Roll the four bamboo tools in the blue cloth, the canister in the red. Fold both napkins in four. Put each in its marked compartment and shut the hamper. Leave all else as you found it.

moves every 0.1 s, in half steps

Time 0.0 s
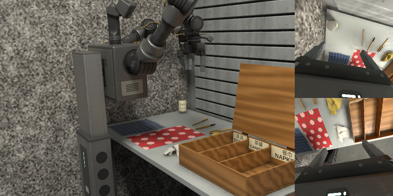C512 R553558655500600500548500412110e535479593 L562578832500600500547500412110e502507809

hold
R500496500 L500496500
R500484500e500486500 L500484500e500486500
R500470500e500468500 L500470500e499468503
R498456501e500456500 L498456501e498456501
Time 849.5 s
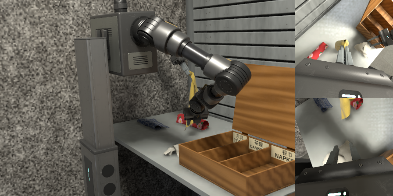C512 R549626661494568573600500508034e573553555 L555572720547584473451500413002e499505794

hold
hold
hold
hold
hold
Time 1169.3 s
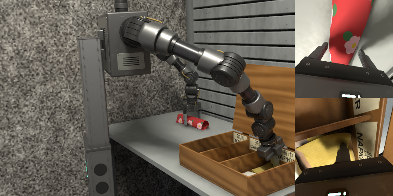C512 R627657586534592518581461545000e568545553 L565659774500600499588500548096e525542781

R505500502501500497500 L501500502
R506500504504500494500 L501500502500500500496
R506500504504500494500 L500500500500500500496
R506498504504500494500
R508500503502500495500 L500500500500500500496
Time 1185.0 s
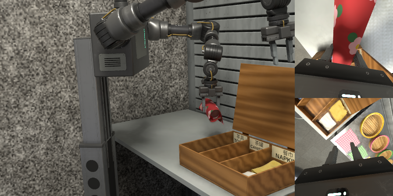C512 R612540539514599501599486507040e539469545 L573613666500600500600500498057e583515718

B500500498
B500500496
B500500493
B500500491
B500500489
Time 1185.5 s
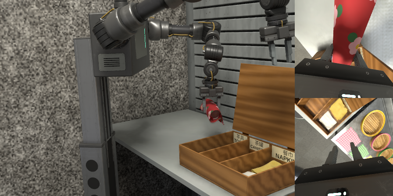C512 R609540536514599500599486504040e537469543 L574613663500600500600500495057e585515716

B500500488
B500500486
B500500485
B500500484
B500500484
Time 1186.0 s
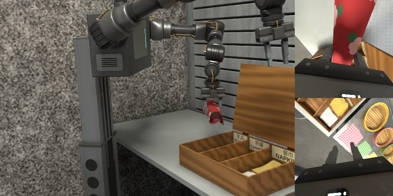C512 R603540529514599500599486500040e531469539 L574613657500600500600500491057e588515709

B500500483
B500500483
B500500483
B500500483
B500500483
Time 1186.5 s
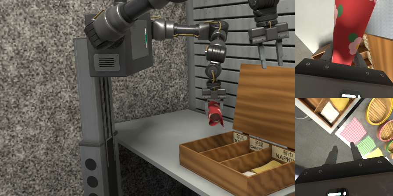C512 R594540519514599499599486493040e524469535 L574613649500600500599500484057e591515701

B500500484
B500500486
B500500487
B500500488
B500500490
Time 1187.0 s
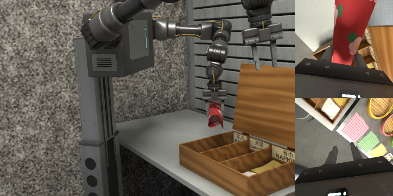C512 R587540512514599498598486488040e517469532 L574613643500600500598500479057e593515693

B500500492
B500500494
B500500496
hold
B500500499
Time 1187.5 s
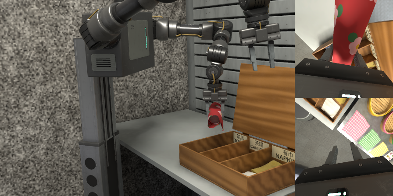C512 R585540510514599498598486486040e515469530 L574613641500600500597500477057e594515691

B500500497
B500500493
B500500490
B500500488
B500500486
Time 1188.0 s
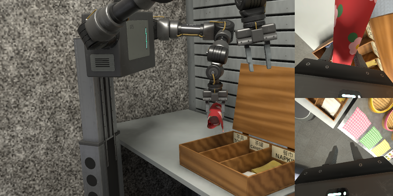C512 R580540506514599497598486483040e512469529 L573613638500600500597500474057e595515687

B500500485
B500500484
B500500484
B500500484
B500500485
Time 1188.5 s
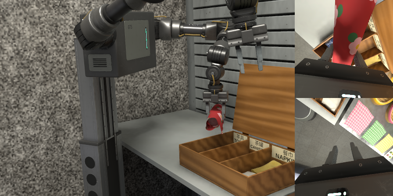C512 R571540499513599497596486477040e504469526 L572613631500600500595500468057e597515679

B500500486
B500500489
B500500492
B500500495
hold
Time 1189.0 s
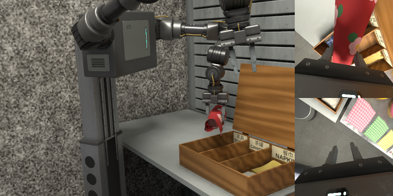C512 R566540495513599496596486474040e500469524 L571613627500600500594500465057e598515674

hold
hold
L501500493500504500500
L504502485500510500500
L508504479500516500500
L510504474500518500500
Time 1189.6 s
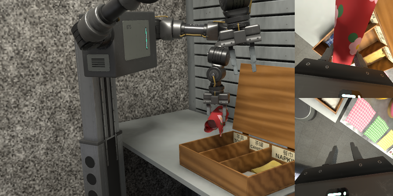C512 R566540495513599496595486474040e499469524 L572614625500600500591501459057e597515671

L511504471500520500500
L511504471500522500500
L511504471499522498500
L511504471499520498500
L511504471500520500500
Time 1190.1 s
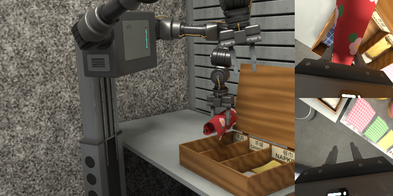C512 R566540495513599496596486474040e500469524 L575615618500600500583500444057e595515665

L510504469498520501500
L510504469498522501500
L511506471500522500500
L512508473500520500500
L511512475500520500500
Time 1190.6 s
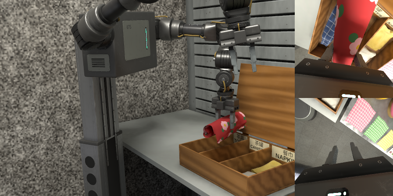C512 R566540495513599496596486474040e500469524 L578617609499600500570501428057e593516659

L513518479499520498500
L512522482499520498500
L512524484500522500500
L512526484500522500500
L511534486500518500500
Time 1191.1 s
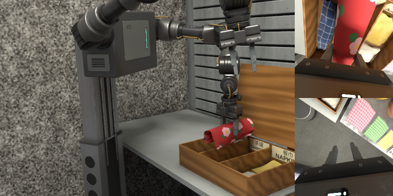C512 R566540495513599496596486474040e500469524 L581622605500600500556501417057e590519654

L510542487498516501500
L506546493
L503542497499504498500
L498534501
L500524500
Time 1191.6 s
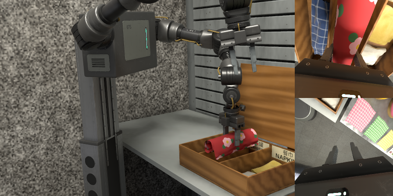C512 R566540495513599496596486474040e500469524 L583634602500600500548500412057e586526651

L498512501
L500502500
hold
hold
hold
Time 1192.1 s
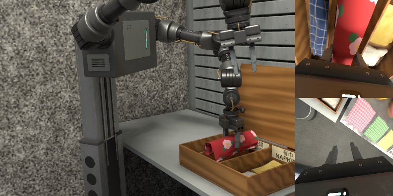C512 R566540495513599496596486474040e500469524 L583636602500600500548500412057e586528650

hold
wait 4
L498504501
L498510501
L499518503
L499520503
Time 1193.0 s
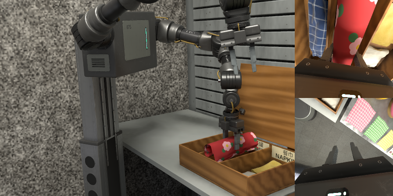C512 R566540495513599496596486474040e500469524 L583638603500600500548500412057e585529650

L499522503
L498522501
L499524503
L497524503
L499522503
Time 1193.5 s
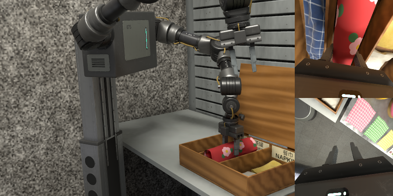C512 R566540495513599496596486474040e500469524 L583645603500600500548500412057e583534649

L498520501
L498522501
L500522500
L502520495
L506516489
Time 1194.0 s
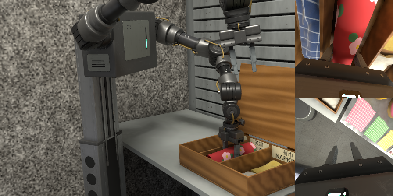C512 R566540495513599496596486474040e500469524 L583650603500600500548500412057e581538648

L508514483
L508512483
L507512486
L506512489
L505508491
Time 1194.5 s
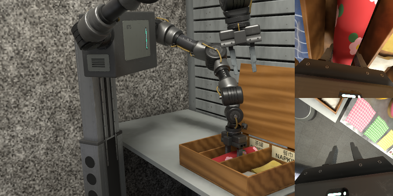C512 R566540495513599496596486474040e500469524 L585654599500600500548500412057e576542644

L504506494
hold
hold
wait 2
L500502500
L501504502
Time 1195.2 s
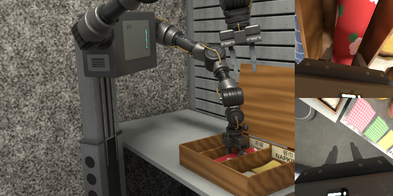C512 R566540495513599496596486474040e500469524 L585655598500600500548500412057e575543643

L499506503
L499506503
L498506501
L498506501
L498506501
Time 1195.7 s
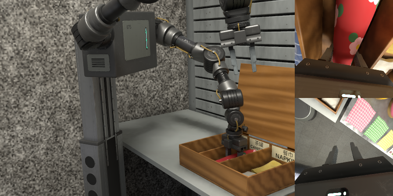C512 R566540495513599496596486474040e500469524 L585657599500600500548500412057e574545643

L500504500
L500498500
hold
L500500500
hold
hold
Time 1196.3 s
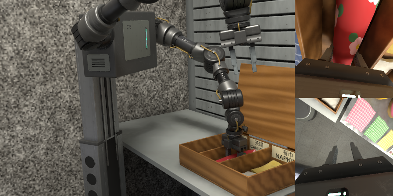C512 R566540495513599496596486474040e500469524 L585657599500600500548500412057e574545643

hold
L500500500500500500515
hold
hold
hold
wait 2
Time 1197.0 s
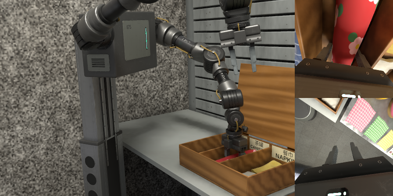C512 R566540495513599496596486474040e500469524 L585657598500600500548500412072e573545643

L500500500
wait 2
L498496501
L498490501
L501482502
L501474502
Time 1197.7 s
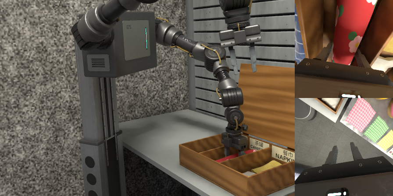C512 R566540495513599496596486474040e500469524 L585654599500600500548500412072e575544643

L499462503
L498454501
L501444502
L500440500
L498438501
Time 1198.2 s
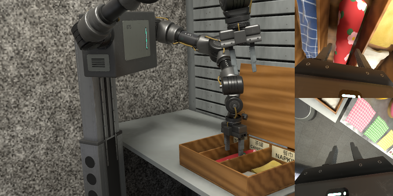C512 R566540495513599496596486474040e500469524 L585641599500600500548500412072e581533646

L497444503501500502500
L493452503501498502500
L488456503500496500500
L479450503500494500500
L474444505502492499500
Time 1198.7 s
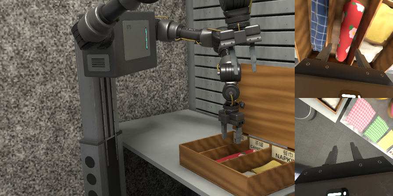C512 R566540495513599496596486474040e500469524 L582628600500600500551500414072e586524649

L467444508504492498500
L457450511505492496500
L449456514506492493500
L449460514506492493500
L453466512506492493500
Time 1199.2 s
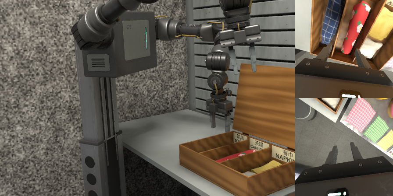C512 R566540495513599496596486474040e500469524 L571617602504600503556500417072e587515648

L461472511504494494500
L469478509505496496500
L479486507503496497500
hold
L498498501
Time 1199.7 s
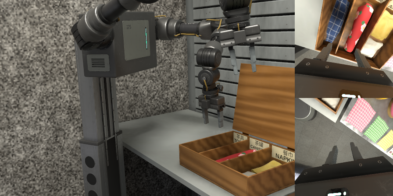C512 R566540495513599496596486474040e500469524 L564612604508599506560500420072e585512645

hold
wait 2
B500500504
B500500513
B500500525
R504500505 B500500536
